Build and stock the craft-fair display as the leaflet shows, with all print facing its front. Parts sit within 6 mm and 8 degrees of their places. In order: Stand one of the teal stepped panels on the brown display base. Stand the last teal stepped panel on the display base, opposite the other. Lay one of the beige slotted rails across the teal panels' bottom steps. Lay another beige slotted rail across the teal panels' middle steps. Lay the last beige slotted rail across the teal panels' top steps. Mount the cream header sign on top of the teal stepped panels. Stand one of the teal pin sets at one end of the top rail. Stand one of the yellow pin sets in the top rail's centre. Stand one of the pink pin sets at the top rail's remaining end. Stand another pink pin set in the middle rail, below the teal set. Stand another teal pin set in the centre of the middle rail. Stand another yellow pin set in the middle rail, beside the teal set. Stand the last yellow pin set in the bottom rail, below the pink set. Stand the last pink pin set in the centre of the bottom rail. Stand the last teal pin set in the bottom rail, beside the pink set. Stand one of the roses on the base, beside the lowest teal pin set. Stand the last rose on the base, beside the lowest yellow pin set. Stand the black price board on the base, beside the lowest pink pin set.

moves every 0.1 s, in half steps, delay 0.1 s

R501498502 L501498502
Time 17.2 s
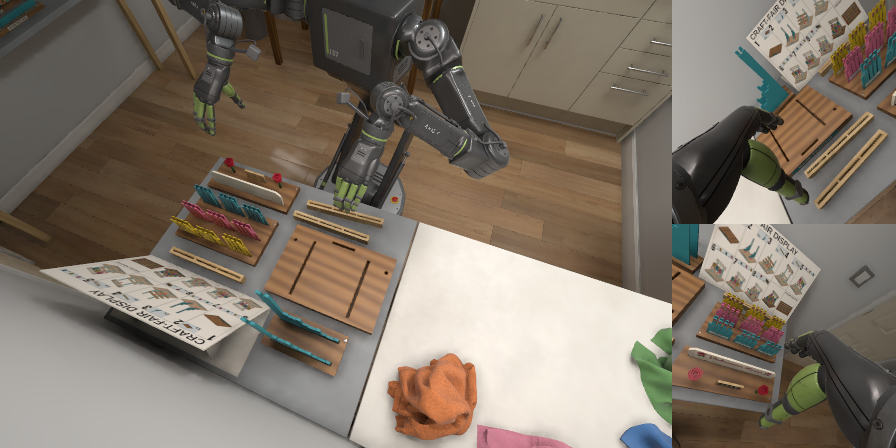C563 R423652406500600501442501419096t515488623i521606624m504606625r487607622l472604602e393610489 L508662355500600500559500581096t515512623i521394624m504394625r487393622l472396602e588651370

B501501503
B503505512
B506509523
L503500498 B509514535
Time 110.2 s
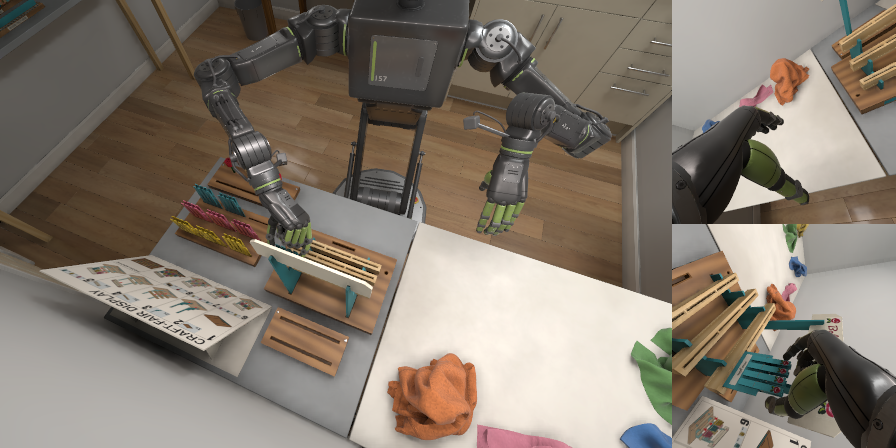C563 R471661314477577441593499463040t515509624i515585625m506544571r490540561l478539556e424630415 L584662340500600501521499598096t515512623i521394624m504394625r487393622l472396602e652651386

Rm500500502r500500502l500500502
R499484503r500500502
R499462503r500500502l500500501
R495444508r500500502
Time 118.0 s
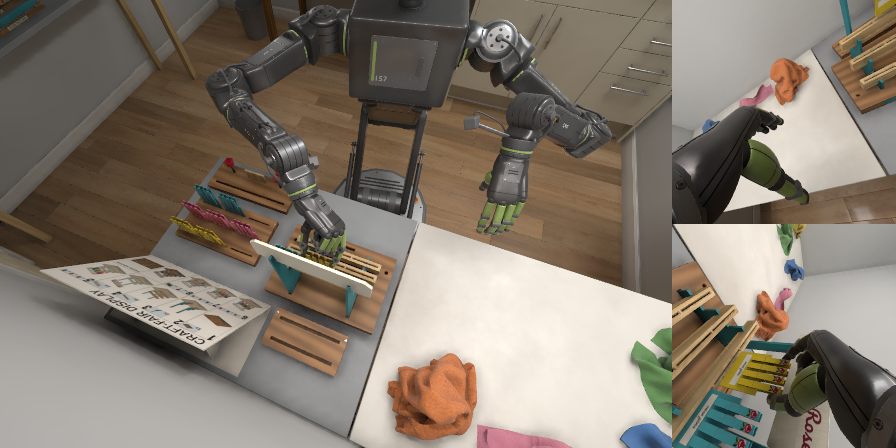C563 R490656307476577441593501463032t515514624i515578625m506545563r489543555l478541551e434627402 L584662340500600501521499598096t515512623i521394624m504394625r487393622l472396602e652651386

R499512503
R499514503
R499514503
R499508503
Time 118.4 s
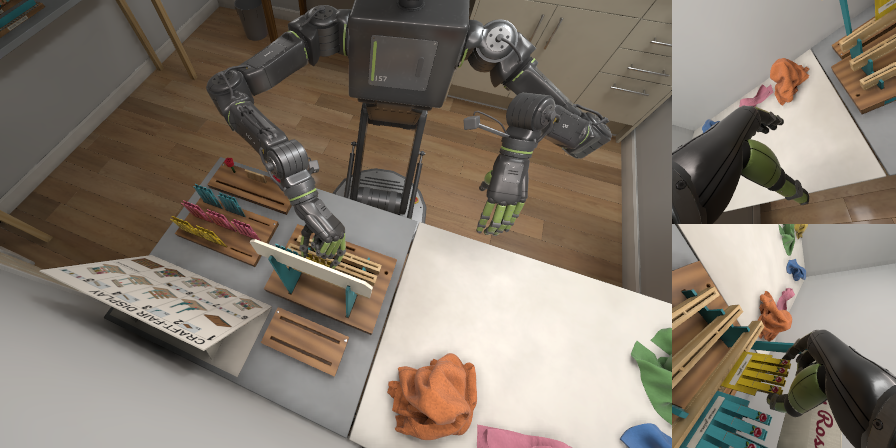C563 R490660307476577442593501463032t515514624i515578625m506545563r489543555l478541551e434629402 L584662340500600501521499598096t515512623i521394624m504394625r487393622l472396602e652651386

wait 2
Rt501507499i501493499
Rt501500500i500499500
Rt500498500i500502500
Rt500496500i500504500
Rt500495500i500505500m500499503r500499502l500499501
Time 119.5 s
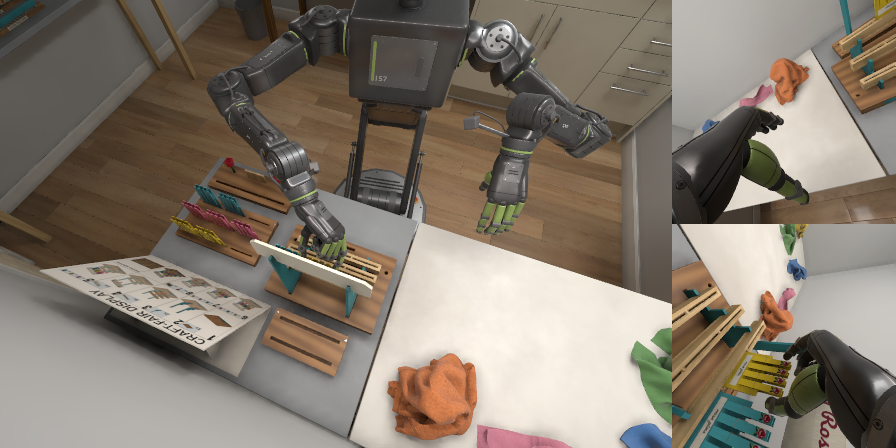C563 R490661307476577441593501463041t515508624i515585625m506544569r490541560l478539555e434630402 L584662340500600501521499598096t515512623i521394624m504394625r487393622l472396602e652651386

Rm500499505l500501503
Rr500499505
Rr500500502l500500503
Rr500500501
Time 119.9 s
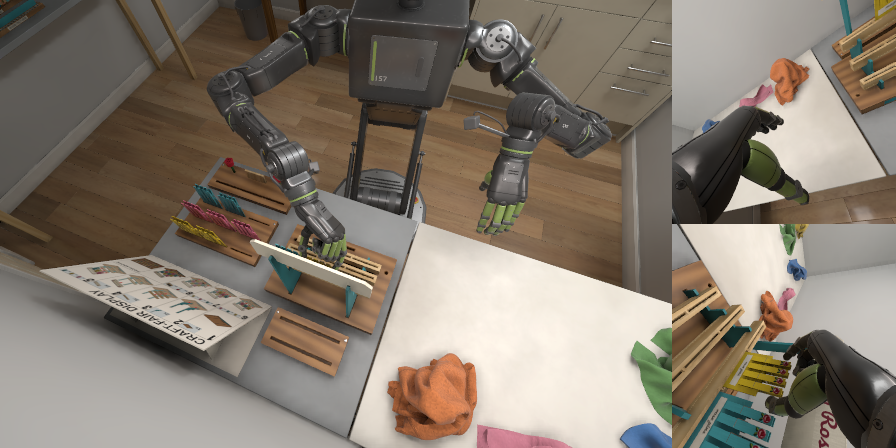C563 R490661307476577441593501463040t515509624i515585625m506543574r490540565l478540558e434630402 L584662340500600501521499598096t515512623i521394624m504394625r487393622l472396602e652651386

R499486503e502486496
R499464503l501500501
R494448506
R489444512
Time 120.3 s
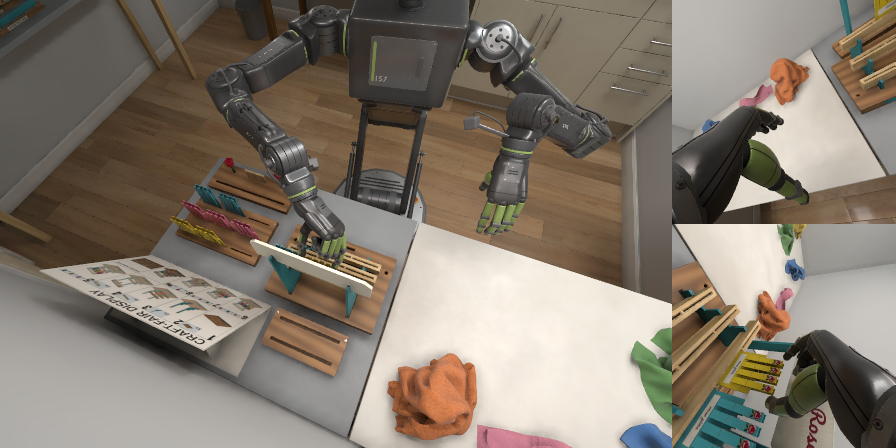C563 R490656307476577441593501463040t515509624i515585625m506543574r490540566l479539559e434627402 L584662340500600501521499598096t515512623i521394624m504394625r487393622l472396602e652652386

R466454526t500497500i500503500
R439478542
R419502552
R415518557
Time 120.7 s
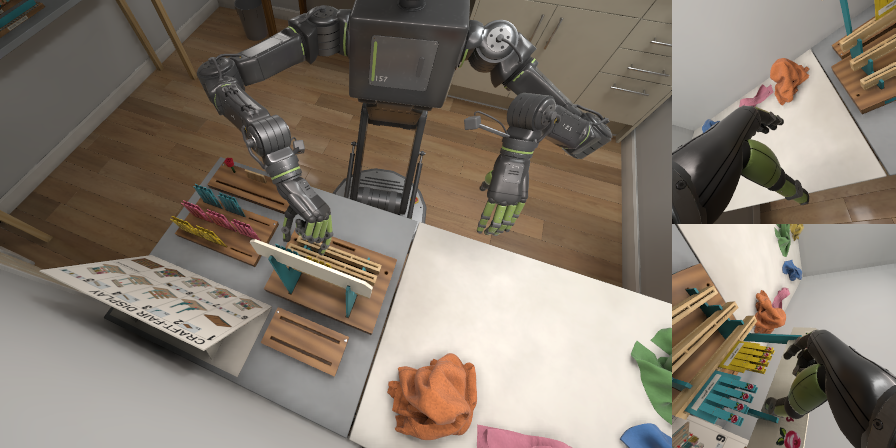C563 R481649313476577441593501463043t515507624i515587625m506543574r490540566l479539560e429624408 L584662340500600501521499598096t515512623i521394624m504394625r487393622l472396602e652652386

R419528555e453514572
R424534552e461512569
R426538551e466518570
R426542551500498500500e470518573
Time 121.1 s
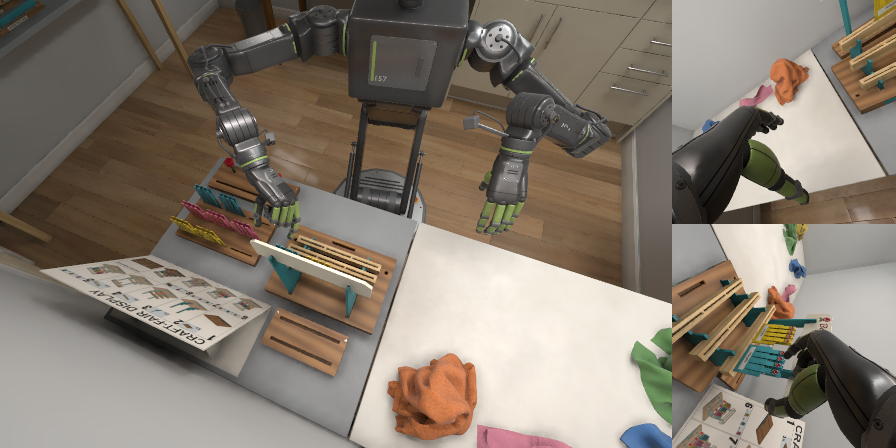C563 R463656325476577441593500463044t515506624i515588625m506543574r490540566l479539560e418627424 L584662340500600501521499598096t515512623i521394624m504394625r487393622l472396602e652652386

R427546550
R429552549
R432552547
R435556547
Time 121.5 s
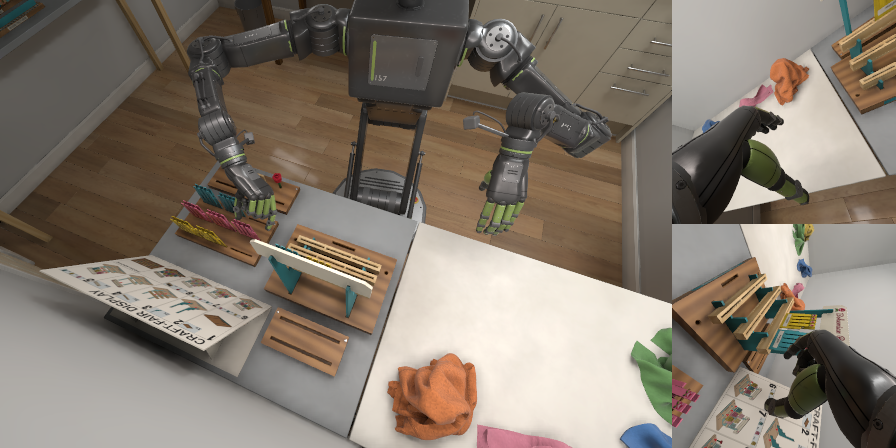C563 R447667335477577441593500464044t515506624i515588625m506543574r490540566l479539560e413631440 L584662340500600501521499598096t515512623i521394624m504394625r487393622l472396602e652651386

R440562544
R445568541
R456562535
R469546526
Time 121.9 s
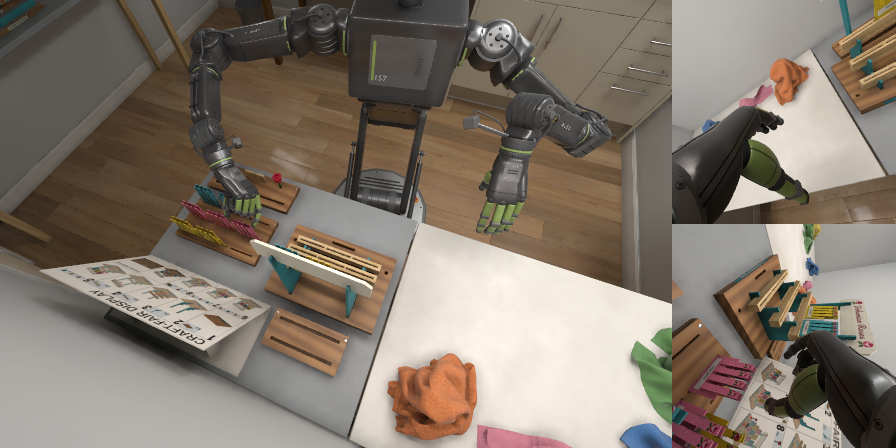C563 R434681345477578441593500464044t515506624i515588625m506543574r490540566l479539560e411633452 L584661340500600501521499598096t515512623i521394624m504394625r487393622l472396602e652651386

R483528515499500503500
R495510508
hold
hold
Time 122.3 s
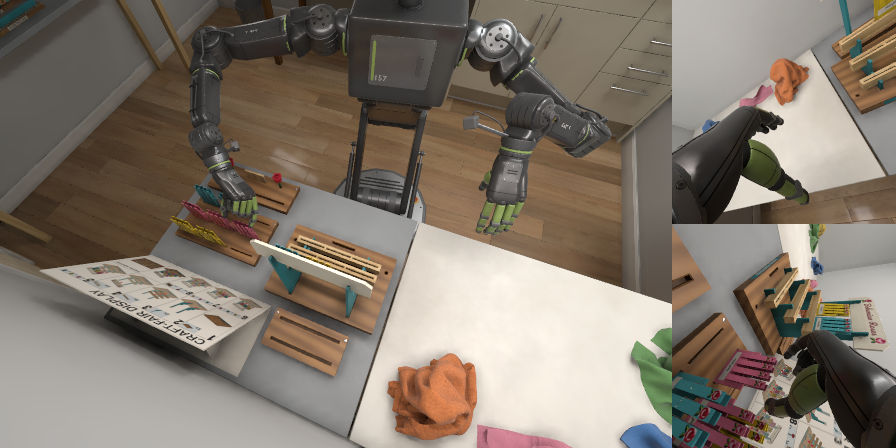C563 R430687347477577441593500464044t515506624i515588625m506543574r490540566l479539560e411634455 L584661340500600501521499598096t515512623i521394624m504394625r487393622l472396602e652651386

hold
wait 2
R504498500
hold
hold
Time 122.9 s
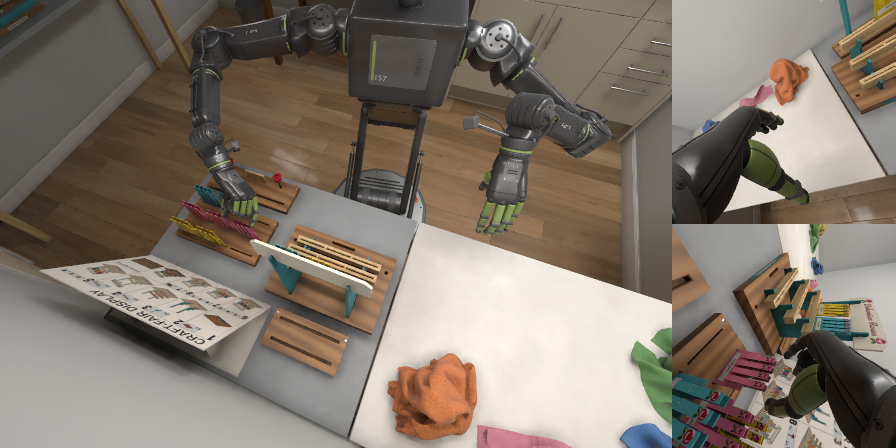C563 R431687347477577441593500464044t515506624i515588625m506543574r490540566l479539560e411634455 L584661340500600501521499598096t515512623i521394624m504394625r487393622l472396602e652651386

R501496502
hold
R501500502
R501512502
R501524502502500499500
R501526502
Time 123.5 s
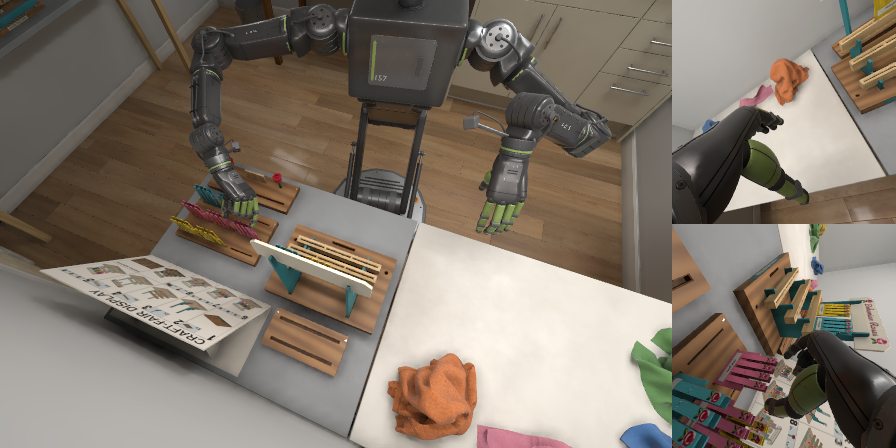C563 R431688347477577441593500464044t515506624i515588625m506543574r490540566l479539560e411634455 L584661340500600501521499598096t515512623i521394624m504394625r487393622l472396602e652651386

R501524502
R501512502
R501502502
hold
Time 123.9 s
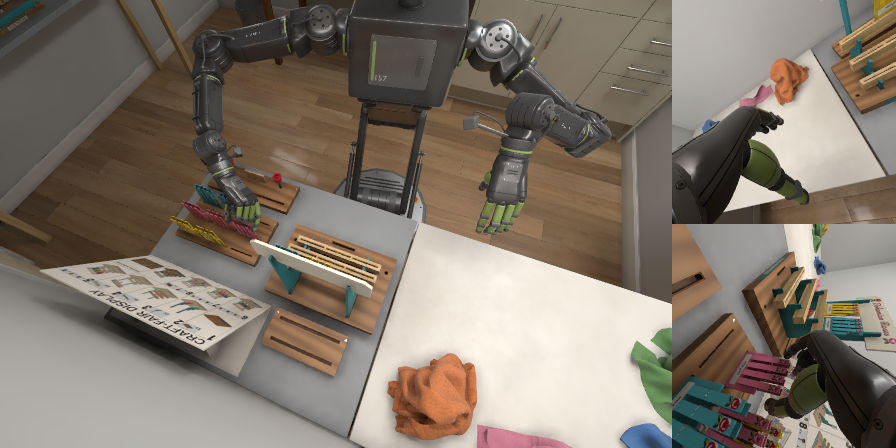C563 R431693347477578441593500464044t515506624i515588625m506543574r490540566l479539560e411636454 L584662340500600501521499598096t515512623i521394624m504394625r487393622l472396602e652651386

Rt500506500i500494500
hold
hold
Rt500504500i500495500
Rt500503500i500495500
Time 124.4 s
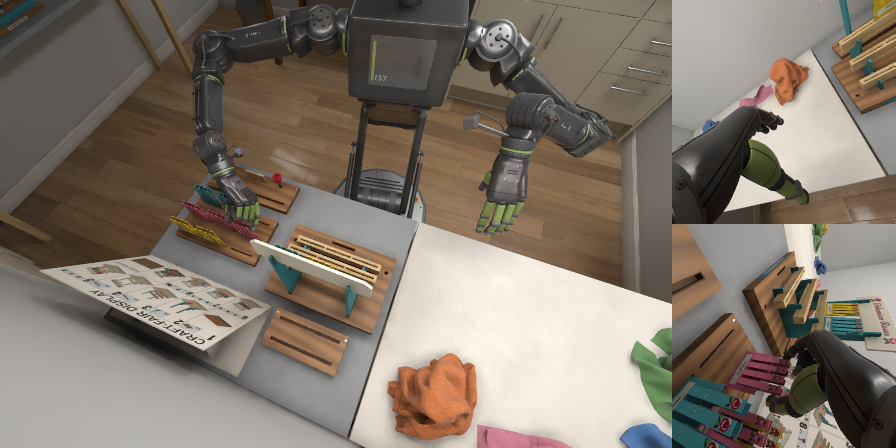C563 R431693347477578441593500464035t515512624i515581625m506543574r490540566l479539560e411636454 L584662340500600501521499598096t515512623i521394624m504394625r487393622l472396602e652651386

Rt500503500i500495500
Rt500502500i500498500
Rt501507500i501493500m500500498r500500498l500500498
Rt501512499i502488499m500500497r500500497
Rt501513499m500500497l501500497
Rt501514498i501486498m500500497r500500497
Rm500500497r500500497l501500498
Rm500500497l500500498
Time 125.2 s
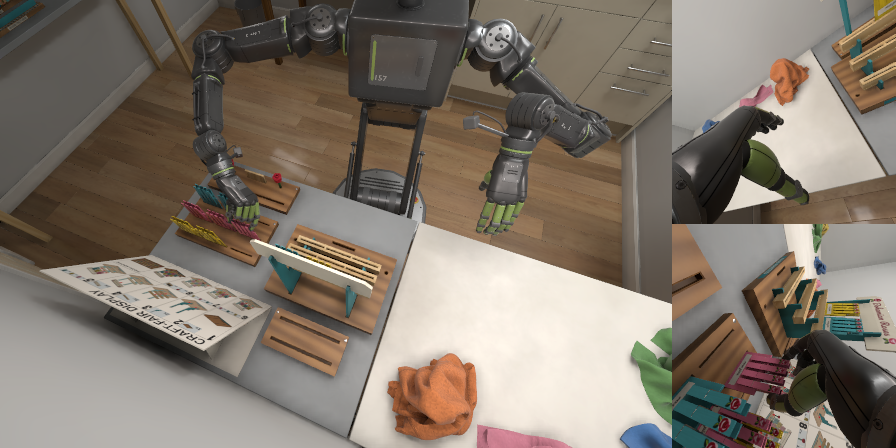C563 R431693347477578441593500464032t515514624i515579626m506543571r490540563l479539557e411636454 L584661340500600501521499598096t515512623i521394624m504394625r487393622l472396602e652651386

Rm500500497r500500497l500500498
hold
R501488502m500500497r500501497l500501498
R501472502
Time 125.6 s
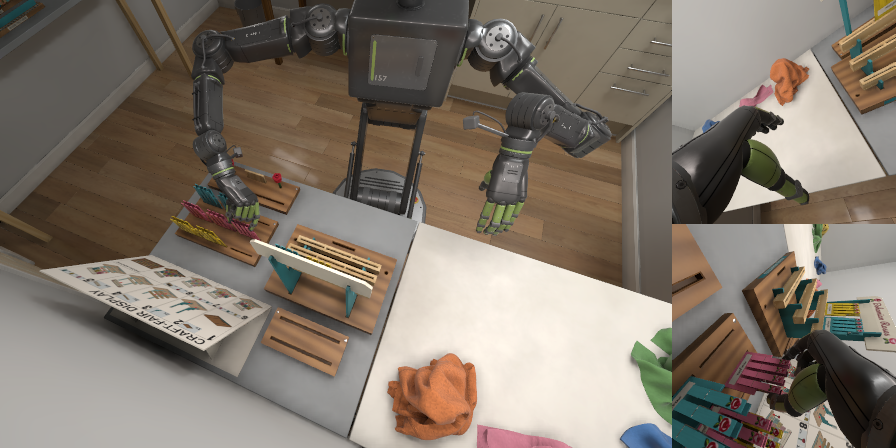C563 R431693347477578441593500464032t515514624i515579625m506544567r490540560l479539554e411636454 L584662340500600501521499598096t515512623i521394624m504394625r487393622l472396602e652651386

R504458500m500500497r500501498l500501498
R512452497
R531442493m500501498r499501498l500501498e499484494
R550430486e499484484
